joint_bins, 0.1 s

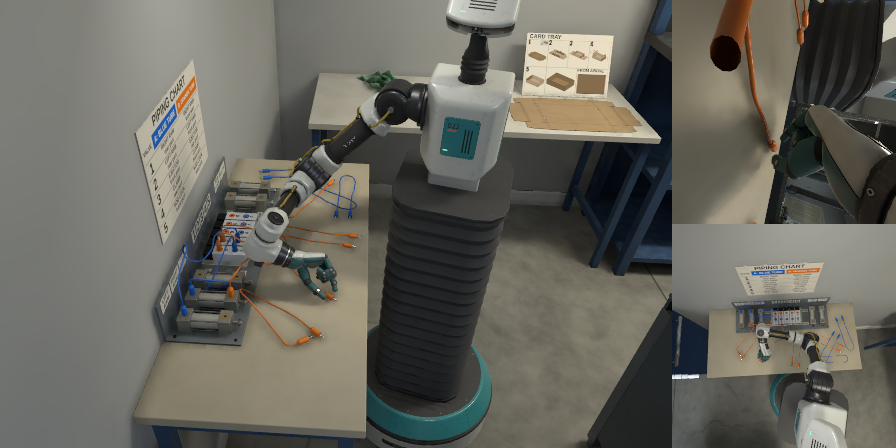R joints 4 43 96 105 -103 -154, 349 -256 883, 38 70 -60, -88 48 0, 13, tips 15 27 124, 15 67 126, 7 43 74, -10 40 66, -21 39 60. Torso joints 399. Base. Camera 1266 52 1864, -75 -24 -61, -31 95 2

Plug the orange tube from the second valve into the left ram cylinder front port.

129 126 126 126 125 126 34 128 128 128 128 128 128 128 128 128 128 128 128 128 128 128 128 128 128 128
